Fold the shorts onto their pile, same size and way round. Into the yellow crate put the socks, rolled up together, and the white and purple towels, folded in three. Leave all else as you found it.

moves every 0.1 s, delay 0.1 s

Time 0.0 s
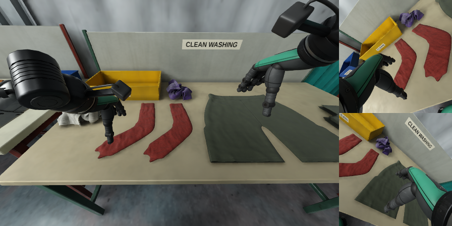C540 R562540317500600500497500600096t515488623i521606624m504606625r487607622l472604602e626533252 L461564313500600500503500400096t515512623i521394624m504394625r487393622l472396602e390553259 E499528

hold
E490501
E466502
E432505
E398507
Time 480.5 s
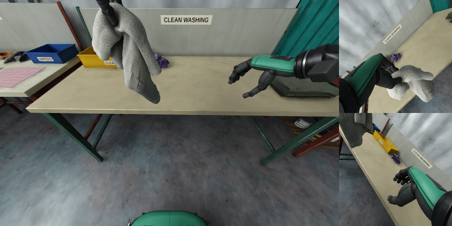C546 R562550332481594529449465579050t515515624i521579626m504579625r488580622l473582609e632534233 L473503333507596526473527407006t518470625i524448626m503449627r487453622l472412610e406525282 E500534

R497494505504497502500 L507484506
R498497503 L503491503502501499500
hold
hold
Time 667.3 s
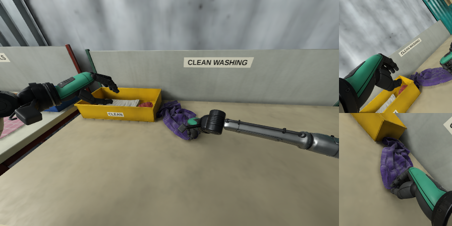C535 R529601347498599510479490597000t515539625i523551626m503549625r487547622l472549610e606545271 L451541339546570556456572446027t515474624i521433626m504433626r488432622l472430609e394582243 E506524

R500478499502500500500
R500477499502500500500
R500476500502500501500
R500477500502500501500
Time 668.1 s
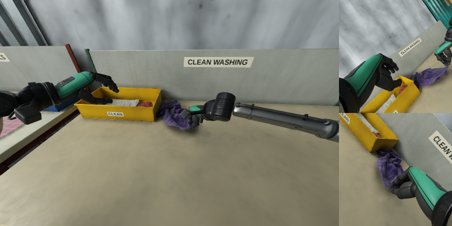C535 R529582347496599516477483596000t515539625i523551626m503549625r487547622l472549610e608538269 L451541338546570556456572446027t515474624i521433626m504433626r488432622l472430609e394582243 E506524

R498476499502497501500
R498477499502497501500
R498477499502497501500
R498476499502497501500
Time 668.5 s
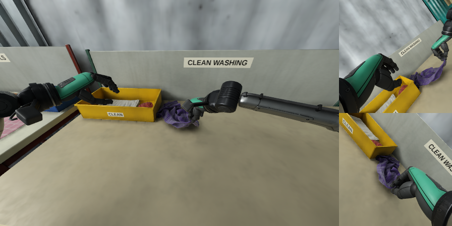C535 R528573347494598519473480594000t515539625i523551626m503549625r487547622l472549610e609535269 L451541339546570556456572446027t515474624i521433626m504433626r488432622l472430609e394582243 E506524

R497476498502497501500
R497477498502497500500
R496477498502497500500
R496476498502497501500
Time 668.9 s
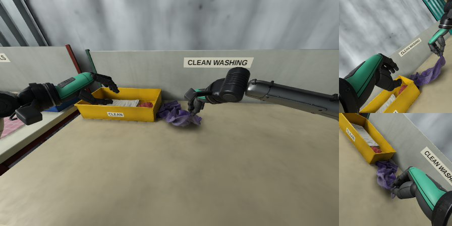C535 R527563347493597522470477592000t515540625i523551626m503549625r487547622l472549610e610532268 L451541339546570556456572446027t515474624i521433626m504433626r488432622l472430609e394582243 E506524

R496477498502497501500e500490499
R496477498502497501500e500489499
R495476498503497501500
R495476498503497501500
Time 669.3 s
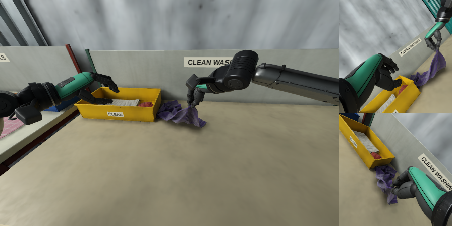C535 R525554346490597524466474590000t515540625i523550626m503549625r487547622l472549610e610528268 L451541339546570555456572446027t515474624i521433626m504433626r488432622l472430609e394582243 E506524

R495478498502497500500
R496481498501497500500
R497485498501498501500
R498490499501499501500
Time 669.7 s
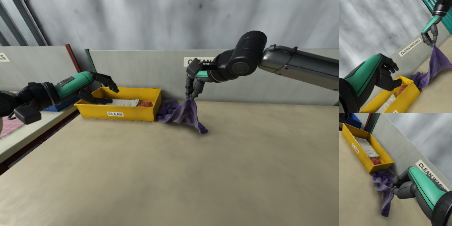C535 R523545345489596526462471588000t515540625i523550626m503549625r487547622l472549610e609525268 L451541338545570556456572446027t515474624i521433626m504433626r488432622l472430609e394582243 E506524

R499494499
hold
hold
hold
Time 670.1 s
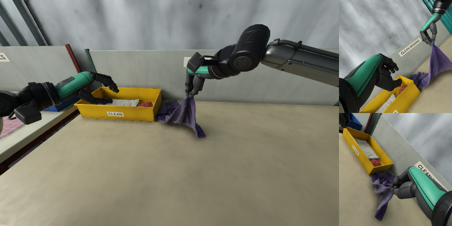C535 R522543345488596527462470588000t515540625i523550626m503549625r487547622l472549610e609524268 L451541338545570556456572446027t515474624i521433626m504433626r488432622l472430609e394582243 E506524

hold
hold
R500500500
hold
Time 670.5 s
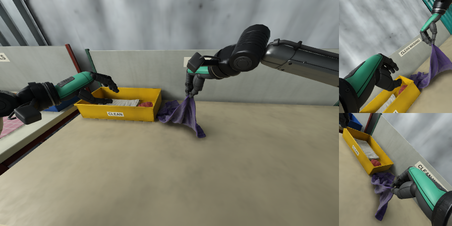C535 R522543345488596527462470588000t515540625i523550626m503549625r487547622l472549610e609524268 L451541338545570556456572446027t515474624i521433626m504433626r488432622l472430609e394582243 E506524

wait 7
R499496499501499500500
R499491498501498500500
R498486498501497500500
R498482497501496501500
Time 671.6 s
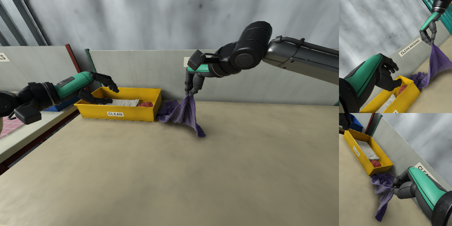C535 R522541344488595528460470587000t515540625i523550626m503549625r487547622l472549610e609524268 L451541338546570556456572446027t515474624i521433626m504433626r488432622l472430609e394582243 E506524

R497479496501495501500
R497476496501495501500e499492499
R496476496501495501500e497490500
R496476495502495501500e498490499
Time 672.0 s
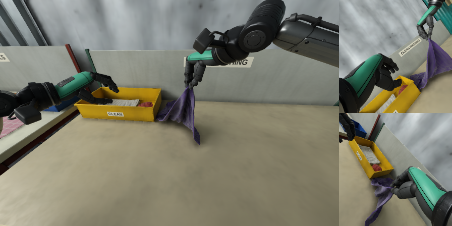C535 R521533343485595528455468584000t515540625i523550626m503549625r487547622l472549610e608522268 L451541339545570556456572446027t515474624i521433626m504433626r488432622l472430609e394582243 E506524

R496476494502495501500
R496476494501495501500
R495476494501495501500
R495477494501495501500
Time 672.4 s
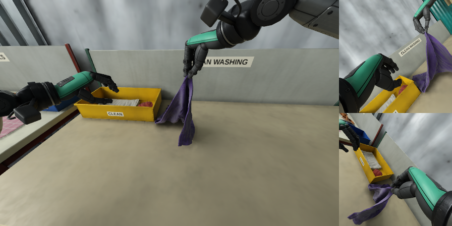C535 R519523341481594529450466579000t515540625i523550626m503549625r487547622l472549610e608518267 L451541338546570556456572446027t515474624i521433626m504433626r488432622l472430609e394582243 E506524

R495477494502495501500
R496477494502495501500
R496477493501495501500
R495477493501495501500
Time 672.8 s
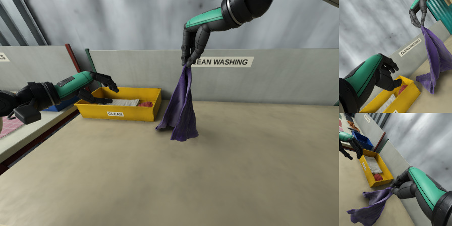C535 R517514339478593530445463575000t515540625i523550626m503549625r487547622l472549610e606516268 L451541338545570556456572446027t515474624i521433626m504433626r488432622l472430609e394582243 E506524

R494477493501495501500
R494478493502495501500
R494478493501495501500e496492500
R495478493501496501500e495490500
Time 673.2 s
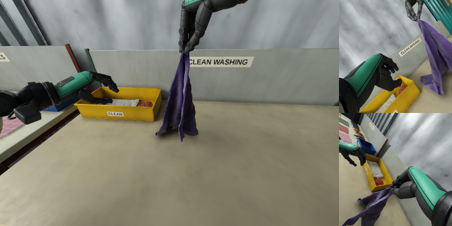C535 R514505336475592530440461570000t515540625i523550626m503549625r487547622l472549610e604514269 L451541338545570556456572446027t515474624i521433626m504433626r488432622l472430609e394582243 E506524

R495478492501496501500e495490500
R494479491501495502500
R494479491501495502500
R494478491501495502500
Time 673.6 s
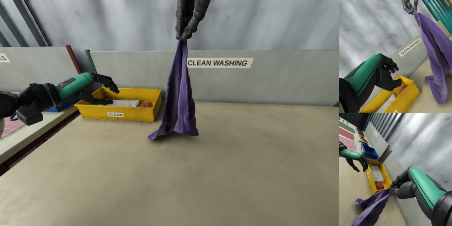C535 R512497333471591529436459566000t515540625i523550626m503549625r487547622l472549610e602511269 L451542339545570556456572446027t515474624i521433626m504433626r488432622l472430609e395582243 E506524

R493478491501495501500
R493478491501495501500
R493479490501496501500
R493479489501496501500
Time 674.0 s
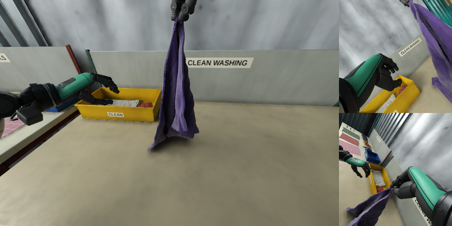C535 R509488329468590528433457561000t515540625i523550626m503549625r487547622l472549610e599508270 L451542339546570556456572446027t515474624i521433626m504433626r488432622l472430609e395582243 E506524

R492479489502495501500
R492480489502495502500
R492480489501495502500
R492480488501495501500
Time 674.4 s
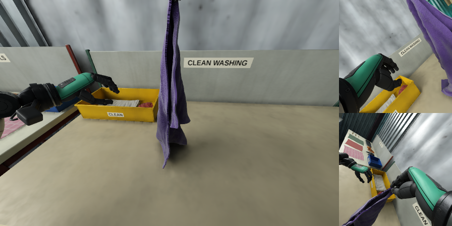C535 R506480325464589528430455555000t514540625i523550626m503549625r487547622l472549610e596505271 L451542339545570556456572446027t515474624i521433626m504433626r488432622l472430609e395582243 E506524

R492479488501495501500e491487498
R492480488501496501500e492489498
R492481489501496502500e492491499
R493483490501496502500
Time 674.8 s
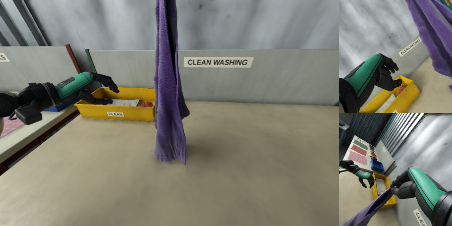C535 R502471320462588526427453550000t514540625i523550626m503549625r487547622l472549610e592501271 L451541339546570555456572446027t515474624i521433626m504433626r488432622l472430609e394582243 E506524

R495487492501497501500
R496491493
R498495496500499500500
hold
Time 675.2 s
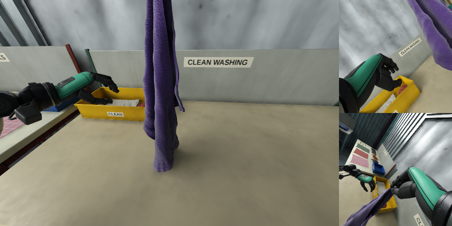C535 R500466317459588526426452547000t514540625i523550626m503549625r487547622l472549610e590498270 L451541339545570556456572446027t515474624i521433626m504433626r488432622l472430609e394582243 E506524

hold
hold
R500500500
R500500500 L500497499
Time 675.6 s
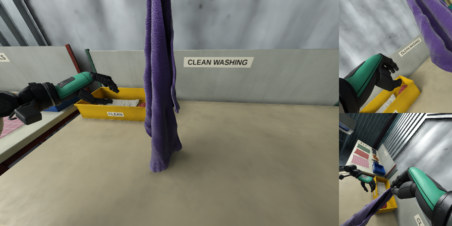C535 R500466317459588525426452547000t514540625i523550626m503549625r487547622l472549610e589498270 L451541339545570556456572446027t515474624i521433626m504433626r488432622l472430609e394582243 E506524

Re503498499 L500493499e499493499
R500500500e505496498 L500490499e499489498
Re506494497 L500487499501500500500e500485497
R501502500e507495497 L500486499e500484497
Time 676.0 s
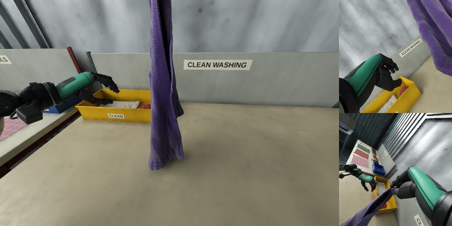C535 R500469318459588526426452546000t514540625i523550626m503549625r487547622l472549610e590500271 L451541340546570556456572446027t515474624i521433626m504433626r488432622l472430609e394582244 E506524

Re508492496 L500482499e500480497
Re509491495 L500481500e500477497
Re509490494 L500479500e500476497
Re508490494 L500478500e500476497
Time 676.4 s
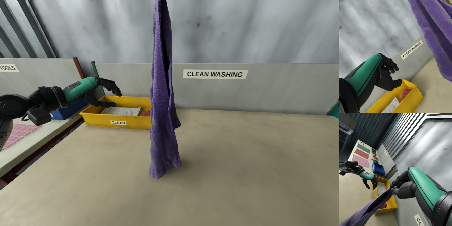C532 R501478322459588526426452547000t514540625i523550626m503549625r487547622l472549610e594506273 L452542343546569556456572447027t515474624i521433626m504433626r488432622l472430609e394584247 E506524

Re508490494 L500478500e500476498
R500500500e507490494 L500479500e500476498
Re507490494 L500479500e500476498
Re507489494 L500480500e500476498
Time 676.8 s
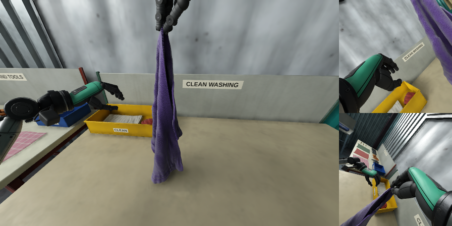C530 R501488326459588526426452547000t514540625i523550626m503549625r487547622l472549610e597512275 L452544348546569556456572447027t515474624i521433626m504433626r488432622l472430609e395584250 E506524

R500500499e507489494 L500481500e500477497
Re507489494 L500483500e501479497
Re505491495 L500485500e501482498
R500499500e504493496 L500489500e500486499
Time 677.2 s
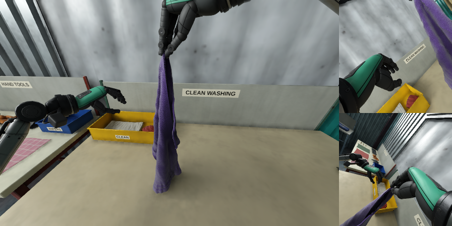C528 R501498329459588526426452547000t514540625i523550626m503549625r487547622l472549610e600517276 L453546351546569556456572447027t515474624i521433626m504433626r488432622l472430609e395584253 E506524

R500499500e502495498 L500492501e500490499
Re501496498 L500495501e500493500
hold
hold
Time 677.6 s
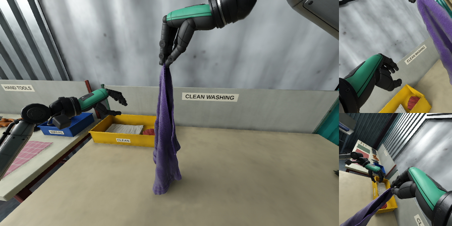C528 R502502331459588526426452547000t514540625i523550626m503549625r487547622l472549610e602518276 L453547353546569556456572447027t515474624i521433626m504433626r488432622l472430609e395584253 E506524

hold
hold
hold
hold
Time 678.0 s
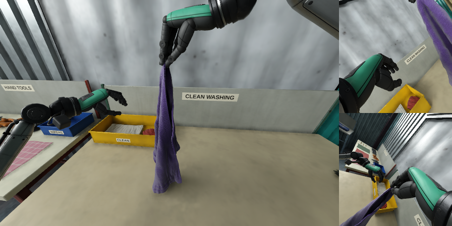C528 R502502331460588526426452547000t514540625i523550626m503549625r487547622l472549610e602518276 L453547353546569556456572446027t515474624i521433626m504433626r488432622l472430609e395583253 E506524

hold
hold
hold
hold
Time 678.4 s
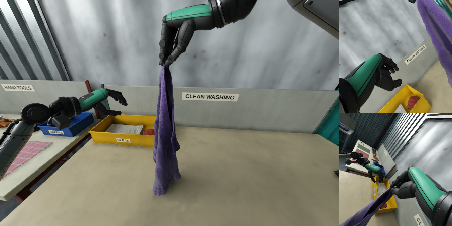C528 R502502331460588526426452547000t514540625i523550626m503549625r487547622l472549610e602518276 L453547353546569556456572447027t515474624i521433626m504433626r488432622l472430609e395583253 E506524

hold
hold
hold
hold
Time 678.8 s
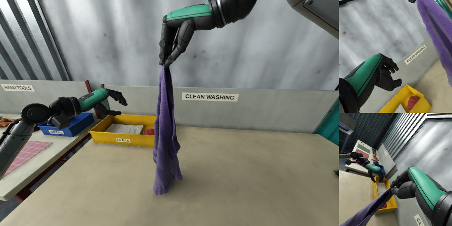C528 R502502331460588526426452547000t514540625i523550626m503549625r487547622l472549610e602518276 L453547353546569556456572447027t515474624i521433626m504433626r488432622l472430609e395583253 E506524

hold
hold
hold
hold
hold
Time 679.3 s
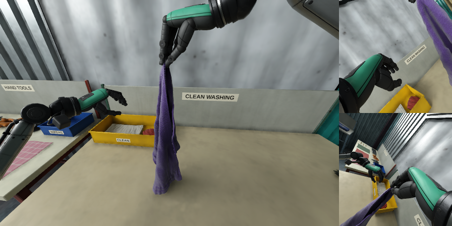C528 R501502331460588526426452547000t514540625i523550626m503549625r487547622l472549610e602518276 L453547353546569556456572447027t515474624i521433626m504433626r488432622l472430609e395583253 E506524

hold
hold
hold
hold
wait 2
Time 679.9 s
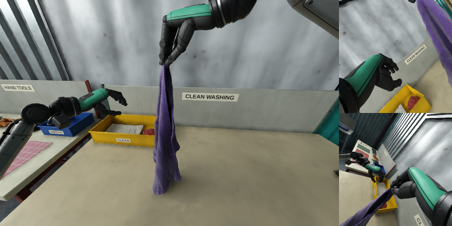C528 R501502331460588526426452547000t514540625i523550626m503549625r487547622l472549610e602518276 L453547353546569556456572447027t515474624i521433626m504433626r488432622l472430609e395583253 E506524

hold
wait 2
R501499500500501500500 L501500498
R501498500500503500500 L502502496501501499500
R502497500500506500500 L504503494502501497500
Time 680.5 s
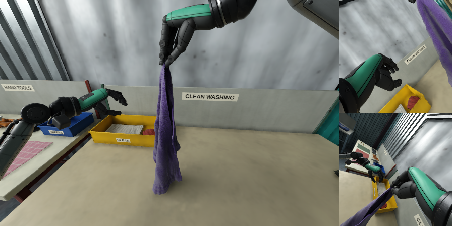C528 R502501331460588526426452547000t514540625i523550626m503549625r487547622l472549610e602518276 L453547352546569556456572447027t515474624i521433626m504433626r488432622l472430609e395583253 E506524

R503496500499508500500 L505504492504501496500
R503496499499510500500 L506505490504501496500
R503496500499511499500 L506506490505501496500
R504496500499511499500 L506506490505501495500
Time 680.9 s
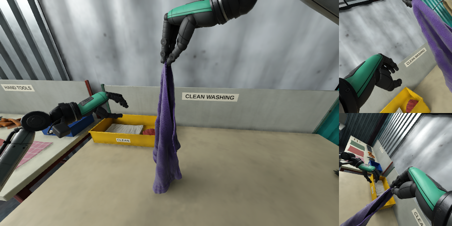C528 R503500331462588529431453555000t514540625i523550626m503549625r487547622l472549610e602515275 L455548350549565558458576450027t515474624i521433626m504433626r488432622l472430609e398588249 E506524

R504496500499511499500 L506507490505501495500
R503496500499511499500 L506506490505501496500
R503496500499511499500 L507506490505501496500
R503496501499511499500 L507506490505502495500
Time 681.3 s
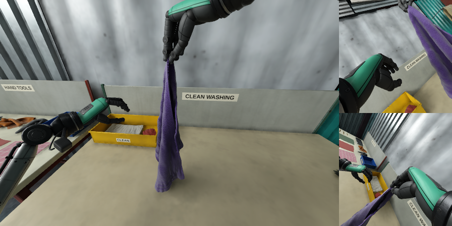C528 R504499331468589533440454566000t514540625i523550626m503549625r487547622l472549610e602511273 L458551346554557562463582457027t515474624i521433626m504433626r488432622l472430609e402594243 E506524

R504496501499512499500 L506506491504502495500
R503496500499511500500 L506506491504501496500
R503496500500511500500 L506506491505501496500
R503497500499511499500e496487495 L507506491505501495500
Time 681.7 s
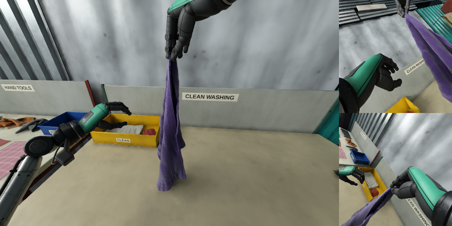C528 R506498332474590536451456575000t514540625i523550626m503549625r487547622l472549610e601507272 L460553342559549564468587463027t515474624i521433626m504433626r488432622l472430609e408599237 E506524

R503496500499511499500 L506506491505501495500
R503496500499511499500 L506506491505501496500
R503497500499511499500 L506506491505501496500
R503497500499511499500 L507506492504502495500
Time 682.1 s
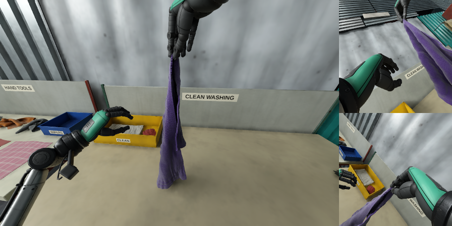C528 R507497332481590538463457583000t514540625i523550626m503549625r487547622l472549610e598502270 L463556339562541567473591470027t515474624i521433626m504433626r488432622l472430609e415604232 E506524

R504497501499511499500 L507506492504502495500
R504496500499511499500 L507506492505501496500
R503496500499511499500 L506506492505501496500
R503496500500512499500 L506506492505501496500e518505490
